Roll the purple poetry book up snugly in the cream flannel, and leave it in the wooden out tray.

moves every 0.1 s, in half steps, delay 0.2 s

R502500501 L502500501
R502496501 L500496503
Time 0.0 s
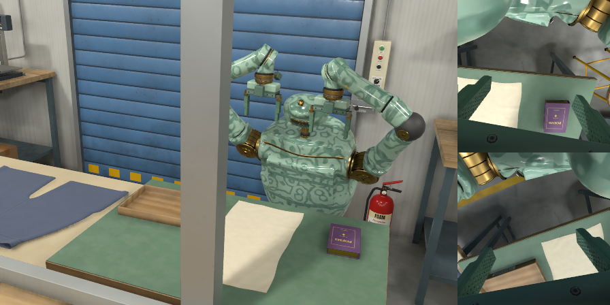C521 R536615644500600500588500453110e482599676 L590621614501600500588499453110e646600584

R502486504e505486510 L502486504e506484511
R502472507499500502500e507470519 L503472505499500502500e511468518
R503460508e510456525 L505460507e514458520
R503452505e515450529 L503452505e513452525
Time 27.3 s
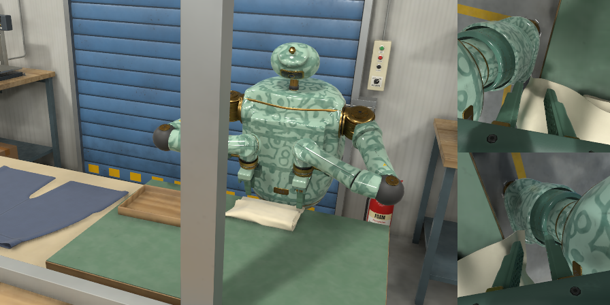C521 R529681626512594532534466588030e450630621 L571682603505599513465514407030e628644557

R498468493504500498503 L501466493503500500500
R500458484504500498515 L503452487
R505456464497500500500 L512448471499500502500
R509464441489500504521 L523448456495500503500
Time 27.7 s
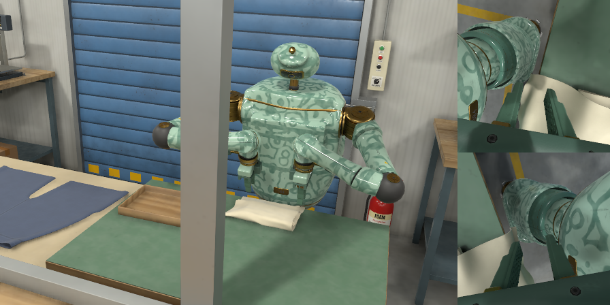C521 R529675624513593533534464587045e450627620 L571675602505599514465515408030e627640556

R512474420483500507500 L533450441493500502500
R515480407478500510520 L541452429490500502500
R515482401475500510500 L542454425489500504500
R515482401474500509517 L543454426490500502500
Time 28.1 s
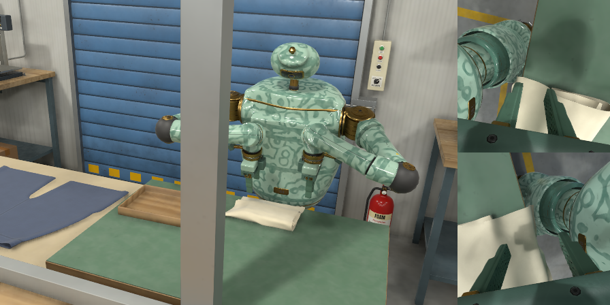C521 R531668608508597523535476590086e456618613 L578664589503600509465509407030e640629555

R514482406474498509500 L541456429490500502500
R513484416476498509507 L536460438492500503500
R510488437482500505500 L527470454493500502500
R505492461487500502500 L518482471494500500500
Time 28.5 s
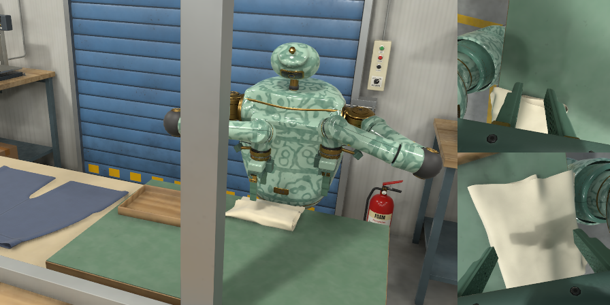C521 R534665587501600505535495593110e463610607 L586655573500600502464502407030e655619559

R500496482493500502500 L506492487
L501496496
hold
hold
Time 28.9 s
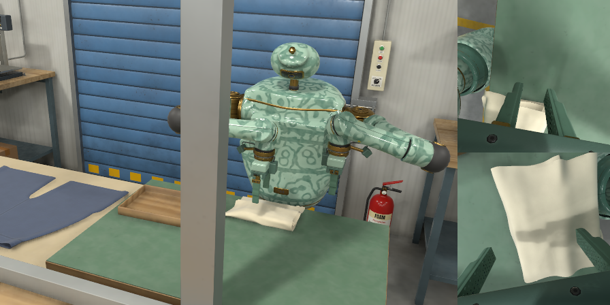C521 R534663582500600500535500593110e465608606 L588653569500600500464500407030e658617560

hold
hold
hold
R499500502
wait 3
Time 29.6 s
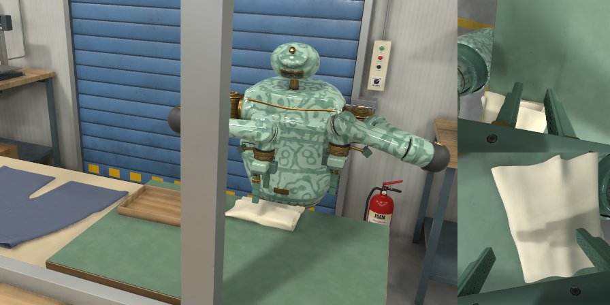C521 R534664582500600500536500593110e465608606 L588653569500600500464500407030e658617560

R507508501500502500500
R516520500500504500500
R526534501500506500500
R531546501500508500500
R526552501
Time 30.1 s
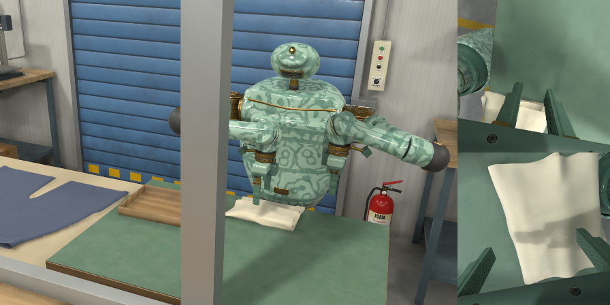C521 R536667582500600500538500593110e468611604 L588653569500600500464500407030e658617560

R516552503500504500500
R509546502
R502540501
R500526500
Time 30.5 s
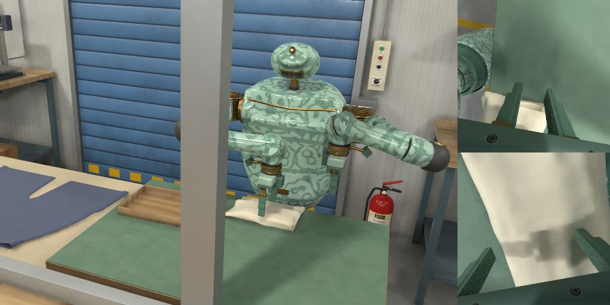C521 R541678582500600500541500591110e472619602 L588653569500600500464500407030e658617560

R500514500498500499460
R500508503500500500490
R500504503500500500490
R500502500500500500490
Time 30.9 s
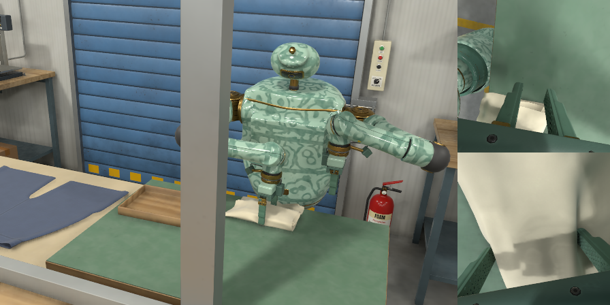C521 R541683582500600500541500591099e472622603 L588653569500600500464500407030e658617560

R500502500500500500490
R499502502500500500490
R499502502500500500490
R500502500500500500490
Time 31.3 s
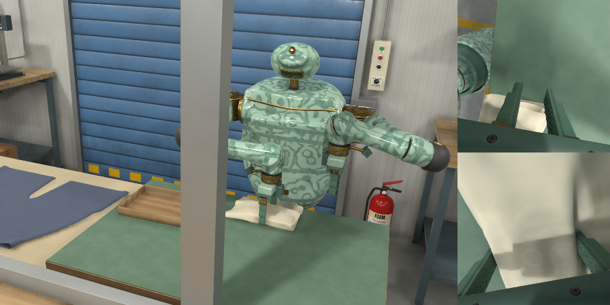C521 R541683582500600500541500591098e471622603 L588653569500600500464500407030e658617560

hold
hold
hold
R499494502
